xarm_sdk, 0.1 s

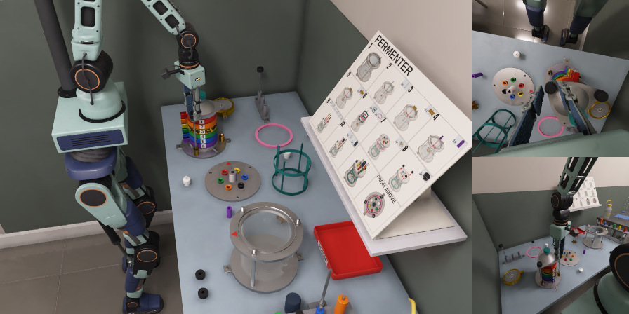R 328 3 207, 0 0 -100, -42 91 0, 35. Base. Camera 235 -1204 1065, 15 73 -67, 98 -20 0
arm.set_servo_cartesian([327.9, 3.1, 206.9, -179.9, 0.1, -155.3])
arm.set_gripper_position(219)
base.move(0.0, 0.0, 0.0)

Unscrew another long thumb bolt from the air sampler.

arm.set_servo_cartesian([327.9, 2.9, 206.8, -179.9, 0.1, -185.3])
base.move(0.1, 0.0, 0.0)
